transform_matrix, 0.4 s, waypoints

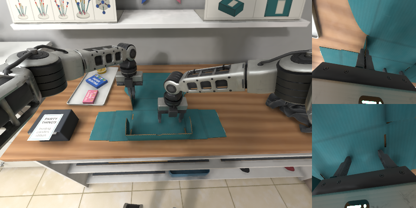R 463 -33 15, 0 0 -100, 10 -99 0, 80. L 558 151 54, -16 -1 -99, 10 -100 -1, 2. Base. Head 4 48. Camera 116 5 497, 67 5 -74, 7 -100 0
right matrix: 0.995 0.103 0.003 0.463 0.103 -0.995 0.000 -0.033 0.003 0.000 -1.000 0.015; gripper: 0.080
left matrix: 0.983 0.095 -0.157 0.558 0.095 -0.995 -0.008 0.151 -0.157 -0.007 -0.988 0.054; gripper: 0.002
base: 0.000 0.000 0.000
head: 0.072 0.837

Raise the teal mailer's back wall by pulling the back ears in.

right matrix: 0.994 0.106 -0.001 0.462 0.106 -0.994 0.002 -0.033 -0.001 -0.002 -1.000 0.001
left matrix: 0.990 0.088 0.111 0.545 0.087 -0.996 0.012 0.150 0.112 -0.003 -0.994 0.063; gripper: 0.000
